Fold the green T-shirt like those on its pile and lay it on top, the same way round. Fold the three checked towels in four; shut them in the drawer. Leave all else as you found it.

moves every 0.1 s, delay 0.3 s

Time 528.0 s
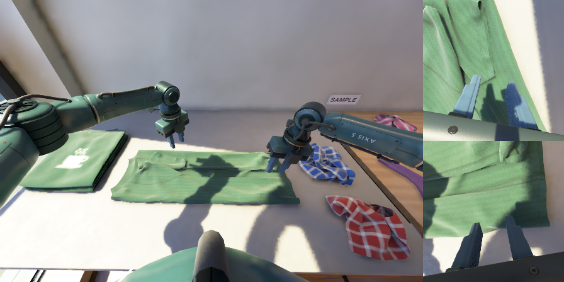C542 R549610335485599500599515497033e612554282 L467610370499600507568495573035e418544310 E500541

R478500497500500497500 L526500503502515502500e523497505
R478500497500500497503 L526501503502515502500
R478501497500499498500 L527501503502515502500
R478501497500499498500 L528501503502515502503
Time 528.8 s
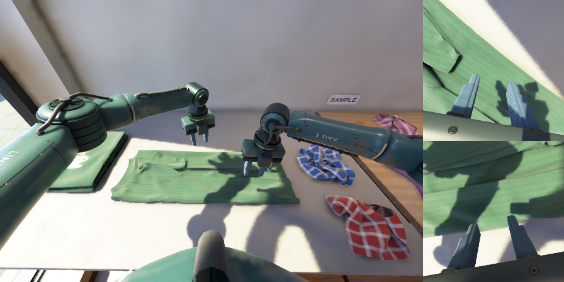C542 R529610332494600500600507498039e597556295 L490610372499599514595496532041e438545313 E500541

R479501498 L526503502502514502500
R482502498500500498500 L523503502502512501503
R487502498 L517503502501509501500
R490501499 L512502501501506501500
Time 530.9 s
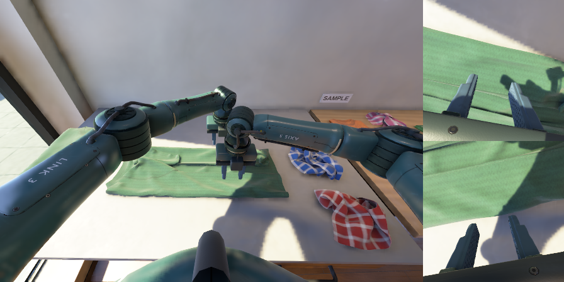C542 R514611331500600500600500498042e586557302 L509612373500599517600500498044e458548310 E500541

B500469499
B500466499
B500464499
B500463499
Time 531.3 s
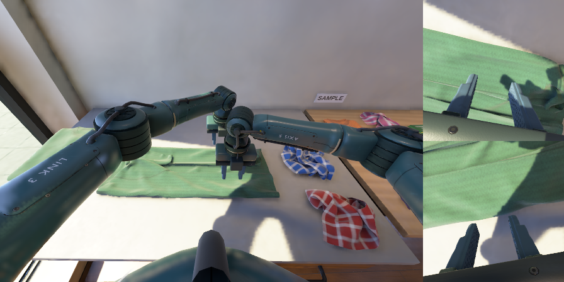C542 R514611331500600500600500498042e583557302 L509612373500598517600500498044e456548310 E500541

B500463498
B500464498
B500467499
B500470499
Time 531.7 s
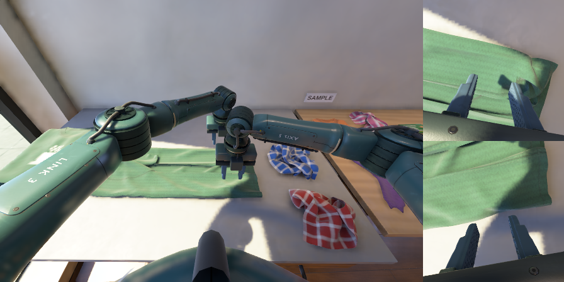C542 R514611331500600500600500498042e585557302 L509612373500598517600500498044e457548310 E500541

B500473499
B500477499
B500483500
B500489500
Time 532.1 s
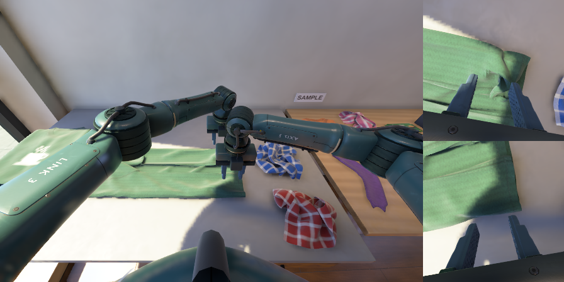C542 R514611331500600500600500498042e585557302 L509612373500598517600500498044e457548310 E500541

hold
hold
hold
hold
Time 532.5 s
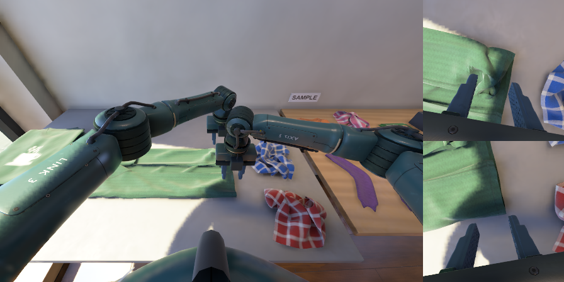C542 R514611331500600500600500498042e584557302 L509612373500598517600500498044e457548310 E500541

hold
R501500496 L497501496499500497500
R502500492 L494501491498500494500
R504501487 L490504487497500490500
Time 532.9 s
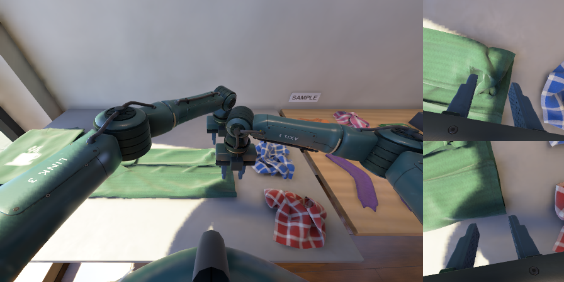C542 R514611331500600500600500498042e585557302 L509612373500598517600500498044e457548310 E500541

R505501484 L490507484496501487500
R505501483 L491510484495501486500
R504502484 L494512485495501486500
R504503485499499500500 L496516488495501487500
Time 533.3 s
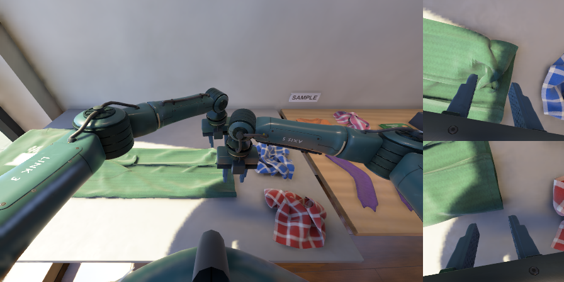C542 R515611326500600501600500498042e587557301 L506614368513598513599487498044e442550312 E500541

R504503485 L498519491496500488500
R502503487 L500523493497500492500
R502503489 L500526495
R501503492 L500524498
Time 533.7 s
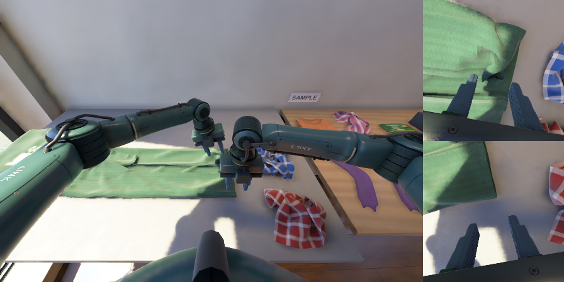C542 R517612319500600500600500499042e590558299 L504620363531595506595469498044e430558311 E500541

R501502495 L500519499
R500501497 L500511499e502502500
hold
hold
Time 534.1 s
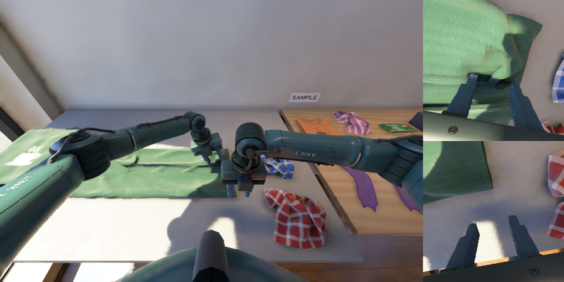C542 R517613316500600500600500499042e591559298 L504630362534594504594466499044e431564309 E500541

hold
L505500502
L511500503
L519501502
L523501502501500500497
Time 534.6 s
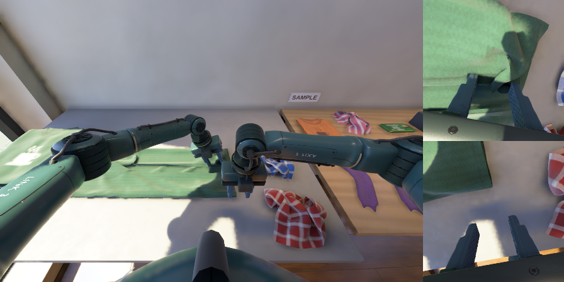C542 R517613315500600500600500499042e591559298 L504631362534594504594466499044e432563309 E500541

L526500502
L527500501
L525500501
L521498501501500501500
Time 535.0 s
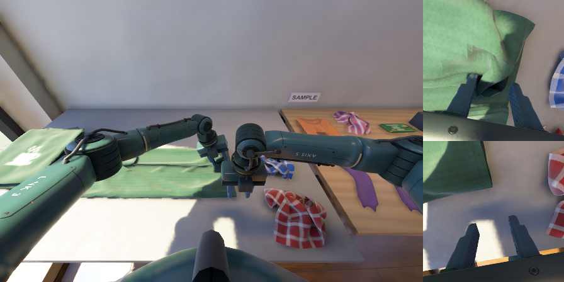C542 R517613315500600500600500499042e591559298 L512631363534594505594466498041e441563310 E500541

L514489504502499505500
L509480507504499508500
L504478511505499510503
L499483513505499511500
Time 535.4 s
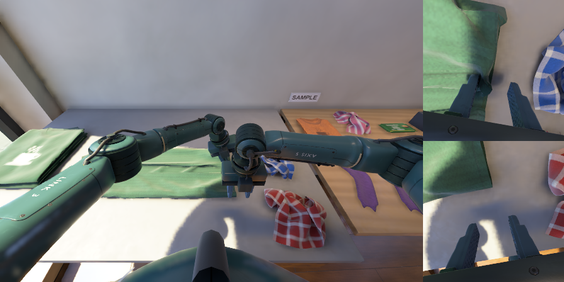C542 R517613315500600500600500499042e591559298 L522630363533594506594467498041e451562309 E500541

L494487517506498511500
L490489520507499512500
L488492521506499511500
L488494520506500510500
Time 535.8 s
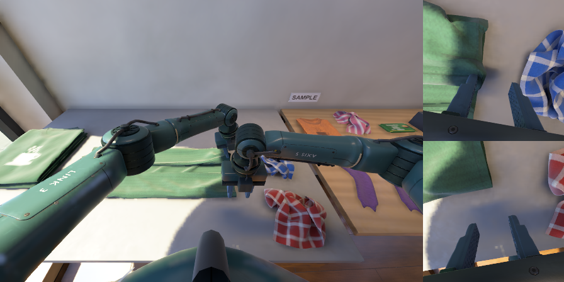C542 R517613315500600500600500499042e591559298 L523622368519597513598481498044e460556308 E500541

L489496516505500507500
L491498510503500505500
L494501505
hold
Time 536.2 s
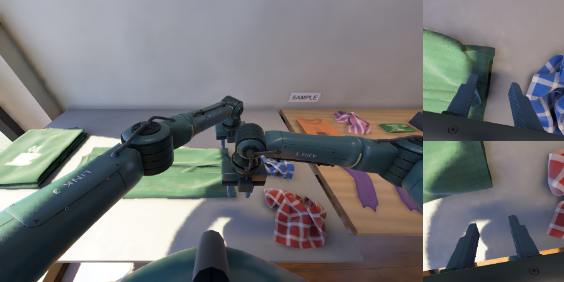C542 R517613315500600500600500499042e591559298 L518619376505598522600495498044e469554305 E500541

hold
hold
R500504508502500501500 L500501501502499500500
R499508517504500502500 L499504501504499501500
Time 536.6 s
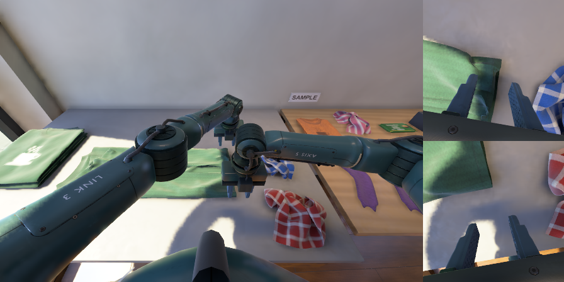C542 R517613315500600500600500499042e591559298 L516619378501597524600499498044e475553303 E500541

R498515525506501503500 L498508502506500501500
R498520528507501504500 L499513501507500500500e478510507
R499524525508500505500 L498516501507500500500
R498526520507500505500 L498519501507499500500
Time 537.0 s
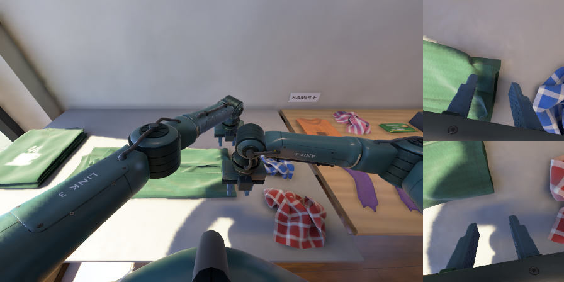C542 R517615319498600503600502499042e592559298 L516619379501596527600500499044e470554305 E500541

R498526513 L498520501
R499525508502500501500 L500520500
R500520504 L499517500
R500515502 L500513500
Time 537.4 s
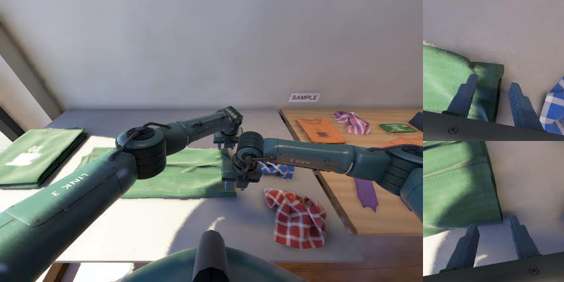C542 R516625329492599512600508498042e592564296 L515626379500593537600500499044e463558307 E500541

R500508501 L499507500
R500503500
L500501500
hold
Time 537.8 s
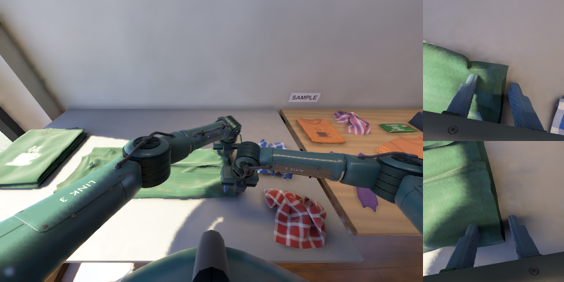C542 R516634332491599514600509498042e590568295 L515633379500593537600500499044e466563305 E500541

hold
hold
hold
R500501500
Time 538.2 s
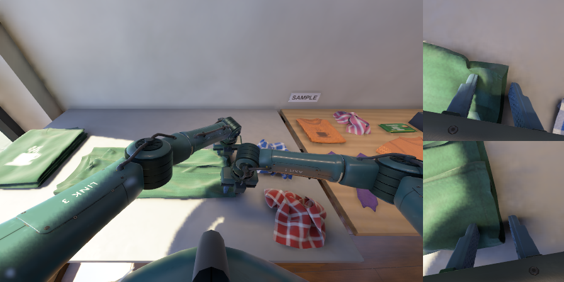C542 R516634332491599514600509499042e591568295 L515633379500593538600500499044e467563304 E500541

R500503500 L500502501
R500504500
R499503501 L500502500500500500500
R499504501 L500503500
R500504501500500500491 L500503501500500500491
R500503501
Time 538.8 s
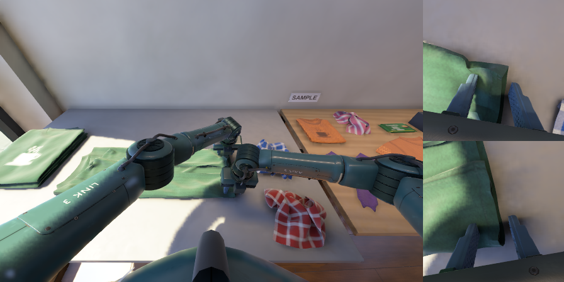C542 R516635332491599514600509498042e590569295 L515634380500593538600500499044e467563304 E500541

hold
L500503500500500499497
hold
R500503501 L501503500
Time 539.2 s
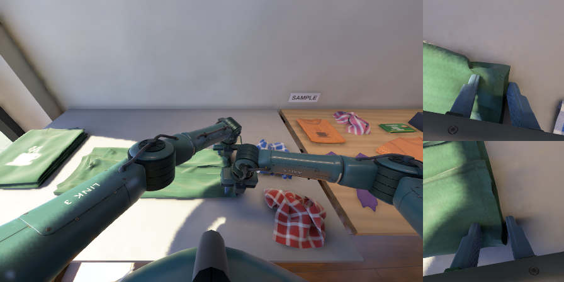C542 R516635332492599514600509498034e590569296 L515634380500593538600501500036e468563304 E500541

R500504501500500500490 L501503500499500500492
R500503501500500500490
hold
R501504500 L501503500500501499500
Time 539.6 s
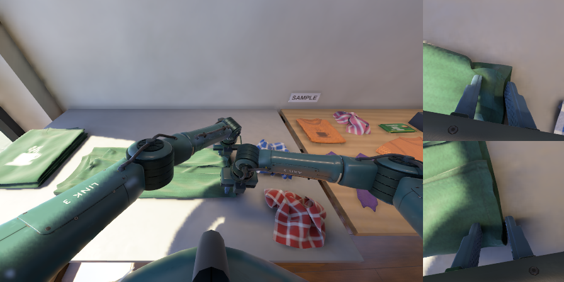C542 R516635332492599514600509499033e590569296 L515634380500592538600500500033e467563304 E500541

R501504500500500500490 L501504500500501499490
R501504500500500499490 L501504500500500499490
hold
hold
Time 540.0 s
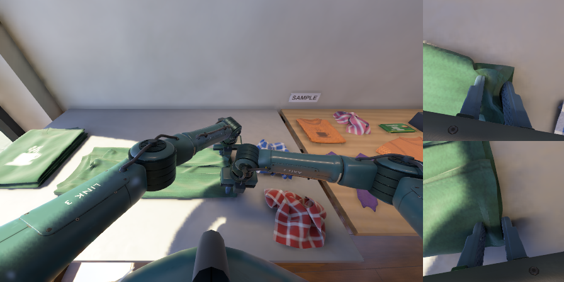C542 R516635332491599514600509499024e590569296 L515634380500593538600501499025e468563304 E500541

R502504500499500500494 L501503499499500499492
hold
R502504500500501499494 L501504500
hold
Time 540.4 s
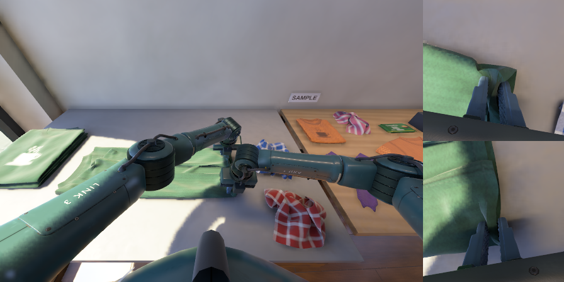C542 R516635332491599515600509499015e590569296 L515634380500592538600501499016e468563304 E500541

L501503500500500500495
hold
hold
L500504500
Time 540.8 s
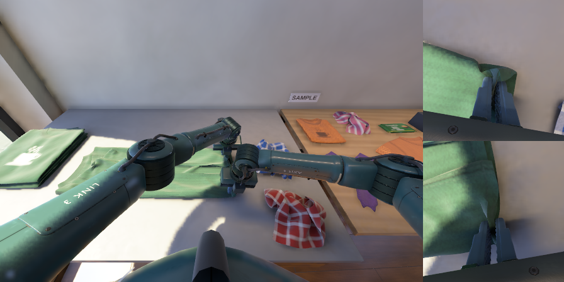C542 R516635332491598515600509498009e590569296 L515634380500593538600500499007e468563304 E500541

hold
hold
hold
L500503500
hold
L500504500
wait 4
L500503500
hold
L500504500
hold
hold
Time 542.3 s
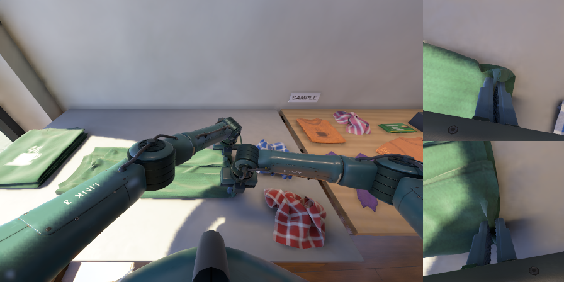C542 R516635332491599515600509498009e590569296 L515634380500592538600500499004e468563304 E500541

hold
hold
hold
L500503500
hold
L500504500
hold
hold
hold
hold
L500503500
hold
L500504500
hold
hold
hold
hold
L500503500
hold
hold
L500504500
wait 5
L500503500
hold
L500504500
hold
hold
